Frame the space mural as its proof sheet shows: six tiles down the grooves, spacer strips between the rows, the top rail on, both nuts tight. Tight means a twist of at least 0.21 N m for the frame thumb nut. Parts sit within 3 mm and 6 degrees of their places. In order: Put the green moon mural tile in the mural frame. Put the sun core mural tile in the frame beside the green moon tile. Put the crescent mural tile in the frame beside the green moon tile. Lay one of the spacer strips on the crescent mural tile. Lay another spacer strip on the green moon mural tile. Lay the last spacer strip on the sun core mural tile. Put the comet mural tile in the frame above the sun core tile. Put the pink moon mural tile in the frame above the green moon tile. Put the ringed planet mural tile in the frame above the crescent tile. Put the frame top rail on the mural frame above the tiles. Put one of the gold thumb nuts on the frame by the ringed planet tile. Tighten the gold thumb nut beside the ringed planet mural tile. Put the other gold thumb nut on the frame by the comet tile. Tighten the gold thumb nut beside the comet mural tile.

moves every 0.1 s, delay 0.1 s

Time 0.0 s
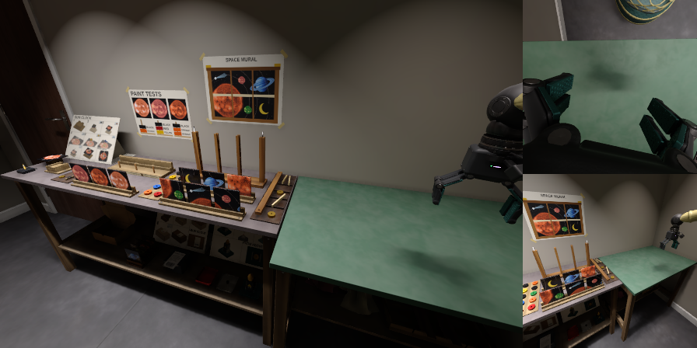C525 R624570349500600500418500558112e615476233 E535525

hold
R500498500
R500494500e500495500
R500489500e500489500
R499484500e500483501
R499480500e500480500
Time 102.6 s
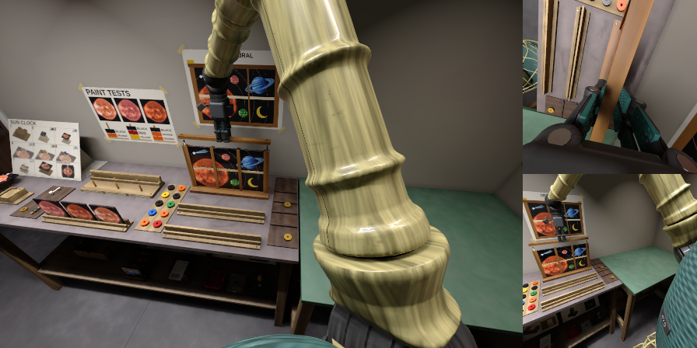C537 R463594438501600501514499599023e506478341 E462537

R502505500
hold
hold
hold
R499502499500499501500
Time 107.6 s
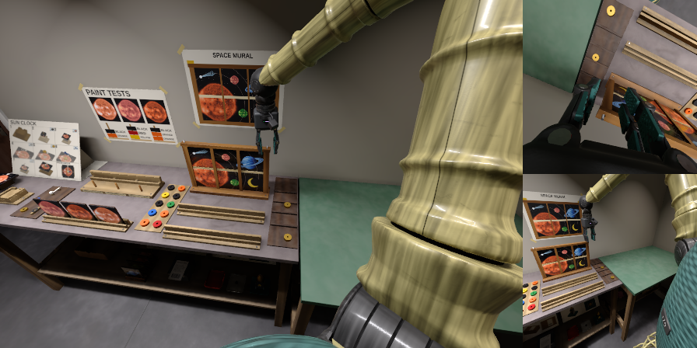C537 R511594415506600506401506486043e577474335 E462537

R519500491499479498500e527506494
R516501492498481498500e493487484
R516500491498482499500e462470473
R516500490499479499503e456469471
R518503489500472499500e464477475
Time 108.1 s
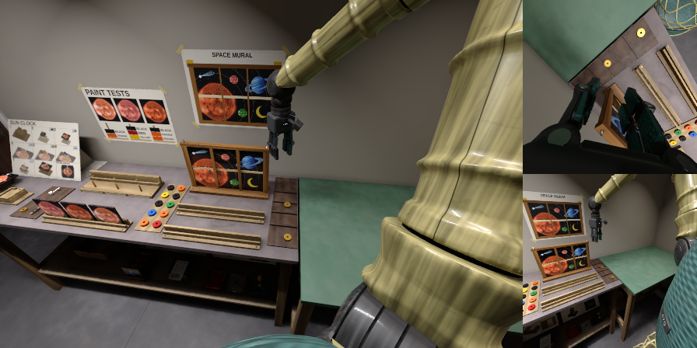C537 R521595410505600506415507448044e572467325 E462537

R523507489499467499500e472483480
R522516492498462498500e489494493
R516526494498456498500e512507509
R510537497498453499500e528519523
R505544500498452499500e534528533
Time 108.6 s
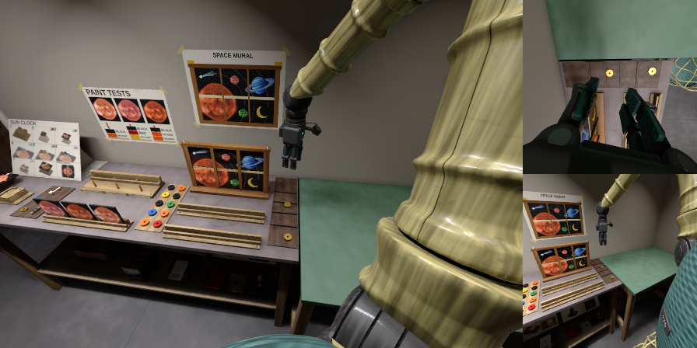C537 R531604406503600506465507406046e569464322 E462537

R501548502498452498500e534534538
R499549502499451498500
R499547501499452499500
R500547500498452499500
R500548500498452499500
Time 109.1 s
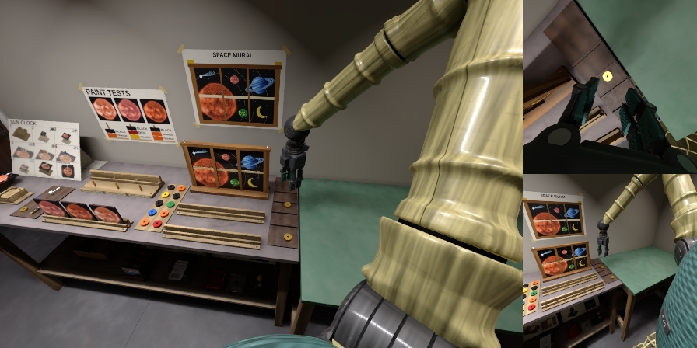C537 R531633407501600503562502422046e589488346 E462537

R499548501499452499500e523545532
R499544500499456499500
R500537499499462500500
R500523499499475500500
R500509499500490500500
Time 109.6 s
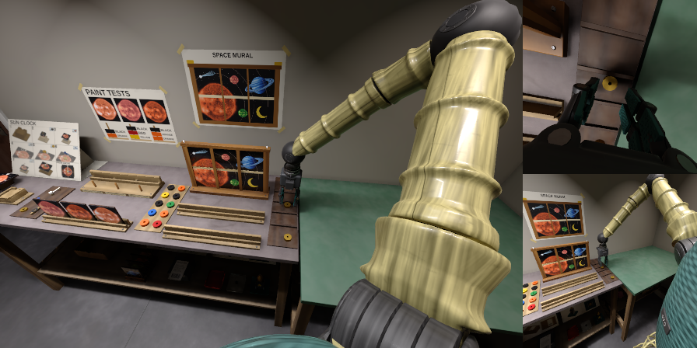C537 R531655407501600500599499484046e597508359 E462537

hold
hold
R499500499
R498506499500500500500
R497512499500499500500e498508507
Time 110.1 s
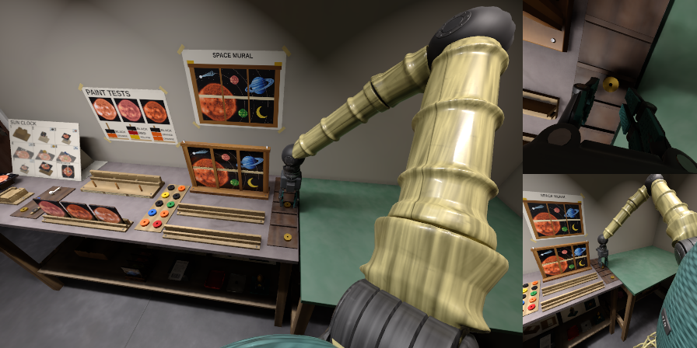C537 R531656407500600500599500486046e597509360 E462537

R498513499
R499511499501499501500
R499510499
R500509499
hold
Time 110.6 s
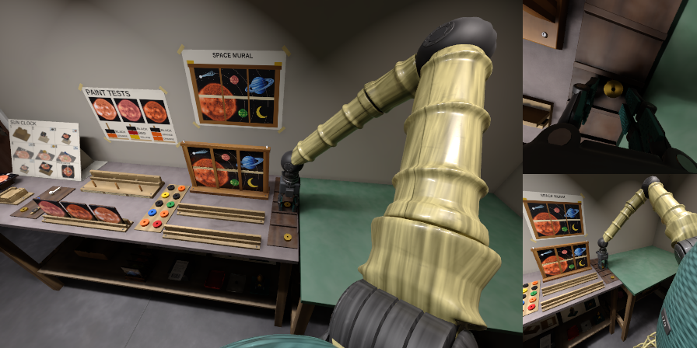C537 R531663407500600501599500488046e595512364 E462537

R500501499
R500499499500500500460
R499499499500500500460
R499500500500500500460
hold
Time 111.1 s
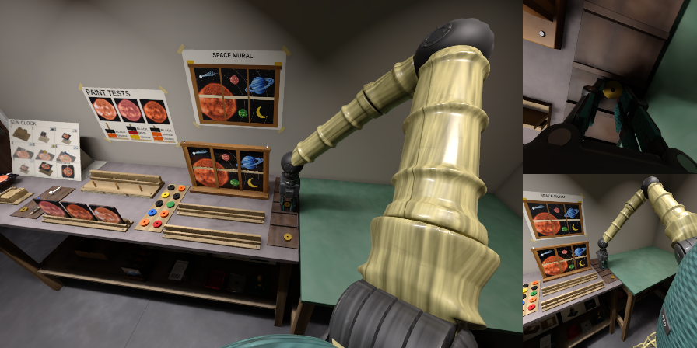C537 R530663407500600501599500488028e595512364 E462537

R500497500
R500484499
R500468499e513487483
R498455499500498500500e517483478
R496449500500496499500e515482476
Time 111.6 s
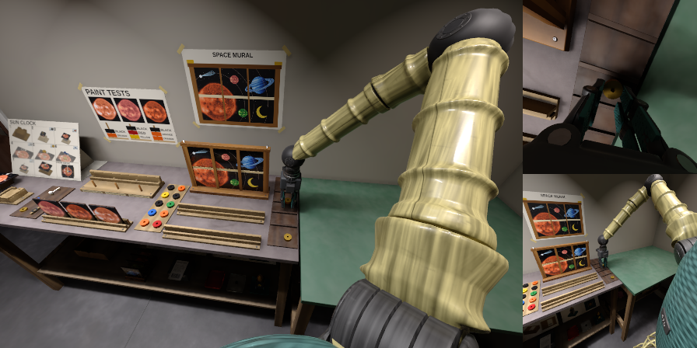C537 R530651407499600501599501489028e600507357 E462537

R491448503500495499500
R485451505499495499500
R480451507499496499500
R478453508500496500500e498489492
R476452509500495500500e498491494
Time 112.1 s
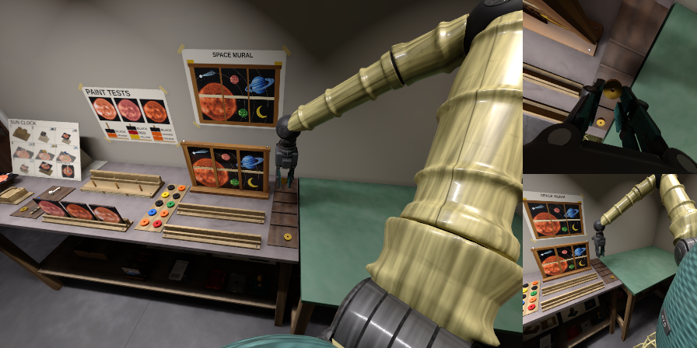C537 R522624410500600501600500497028e602498349 E462537

R476453508500495500500
R476453509500496500500
R477455510500496500500
R480458518500495500500
R484464527500494500500
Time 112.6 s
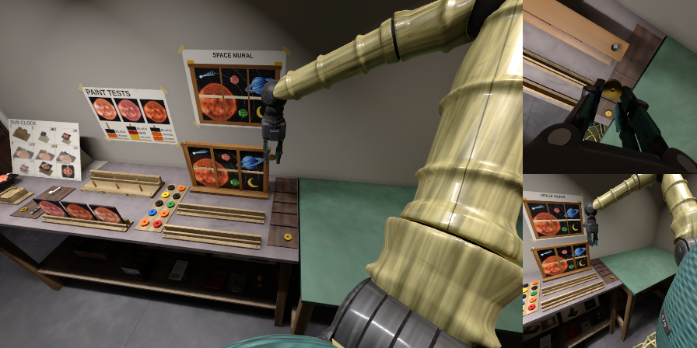C537 R511601415500600501600500505028e598493347 E462537

R492478532499495500500e491507512
R499491530500497500500e494510513
R502498518
R501500505
hold
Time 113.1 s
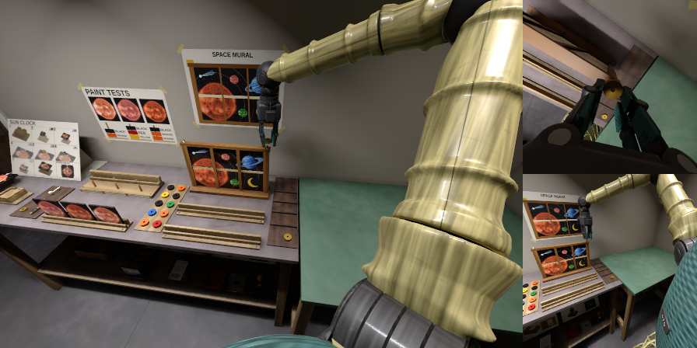C537 R508593428500600500599500512028e592495351 E462537

hold
R499502499
R498505500
R498506499
R498505499
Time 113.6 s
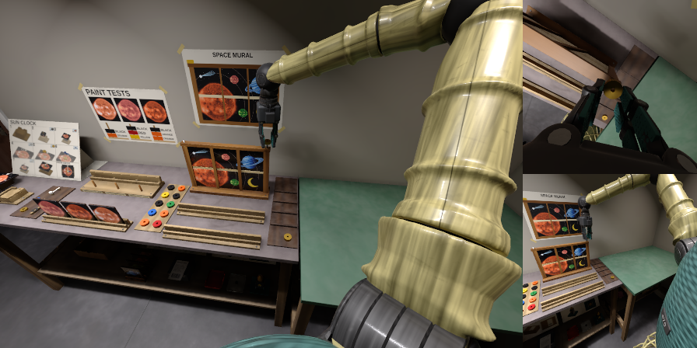C537 R508595428500600501599500512028e592495352 E462537

R498503499
hold
hold
R500499499
hold
R501499499499500501500
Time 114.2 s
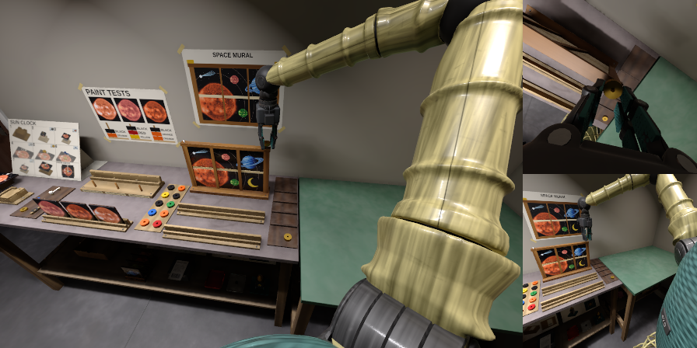C537 R507596428500600501599500512028e592495352 E462537

R502499499
R502499499
hold
hold
hold
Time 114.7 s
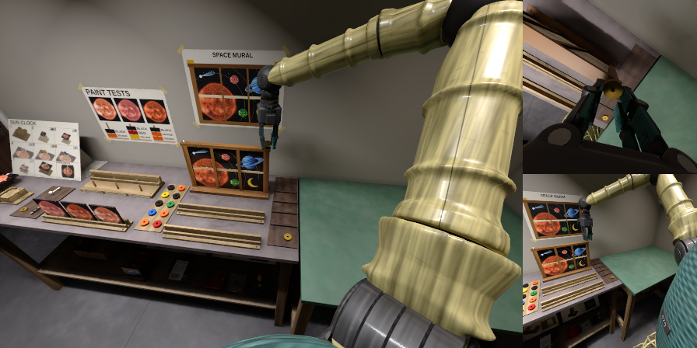C537 R508596428499600500599501512028e593496352 E462537

hold
R499501499500500499500
R499502499
R499503499
R500504499
R500505499
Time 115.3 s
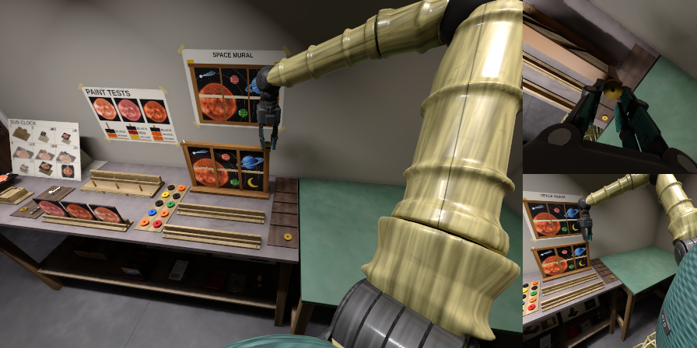C537 R508597428500600500599500511028e592496352 E462537

R499504499500500500512
R499502499
hold
hold
R500500501
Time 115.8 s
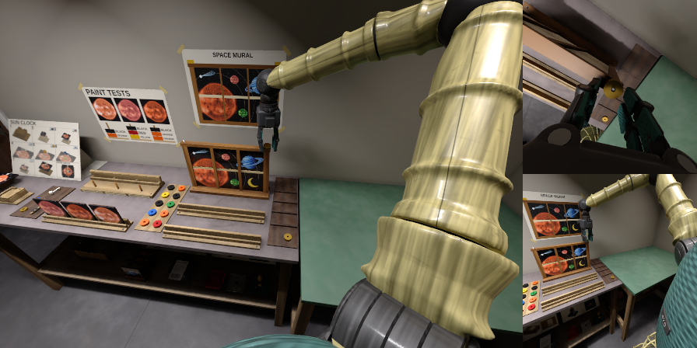C537 R508598428500600500599500511040e592496353 E462537

R499500507
R498499511
R498499508
hold
R500499500
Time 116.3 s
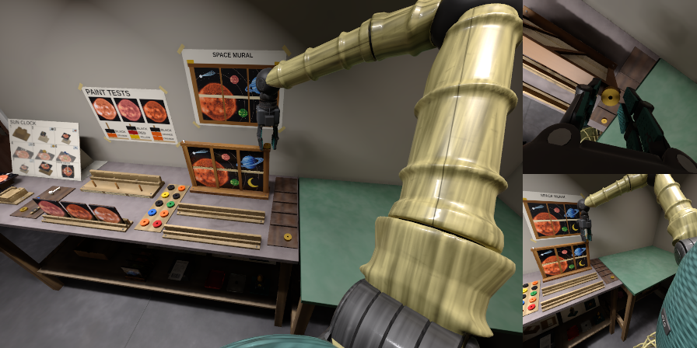C537 R507599431500600500599500512040e590497355 E462537

R500499499501500500481
hold
hold
hold
R500500500500503500500
